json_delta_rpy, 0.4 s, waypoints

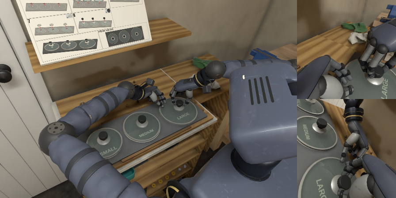R 434 -177 83, 0 0 -100, 77 64 0, 26, tips 15 25 124, 24 66 125, 6 66 126, -10 40 65, -21 39 59. L 489 -121 57, -48 -47 -74, -69 72 -1, 8, tips 15 -35 125, 23 -58 125, 6 -57 125, -10 -40 66, -21 -39 59. Base. Camera 11 306 671, 59 -43 -68, -54 -84 5

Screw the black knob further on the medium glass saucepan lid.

{"right": {"position": {"x": -0.2, "y": -0.1, "z": -0.2}, "rotation": {"roll": 0.1, "pitch": 0.1, "yaw": -10.6}, "grip": 0.10, "thumb": {"thumb_x": 1.9, "thumb_y": 27.5, "thumb_z": -9.2}, "index": {"index_x": -1.9, "index_y": -15.3, "index_z": -4.0}, "middle": {"middle_x": -0.4, "middle_y": -13.2, "middle_z": -5.3}, "ring": {"ring_x": 0.0, "ring_y": 0.0, "ring_z": -4.2}, "little": {"little_x": 1.0, "little_y": 1.0, "little_z": -3.0}}, "left": {"position": {"x": -2.3, "y": 0.3, "z": -5.2}, "rotation": {"roll": 0.5, "pitch": 0.2, "yaw": -0.4}, "grip": 0.10, "thumb": {"thumb_x": 0.0, "thumb_y": 0.1, "thumb_z": 0.0}, "index": {"index_x": 0.1, "index_y": -0.5, "index_z": 0.5}, "middle": {"middle_x": 0.0, "middle_y": -3.0, "middle_z": 2.0}, "ring": {"ring_x": 0.0, "ring_y": 0.0, "ring_z": 0.8}, "little": {"little_x": 0.2, "little_y": -0.1, "little_z": 0.0}}, "base": {"forward": -0.1, "left": 0.0, "turn_left": 0.0}}
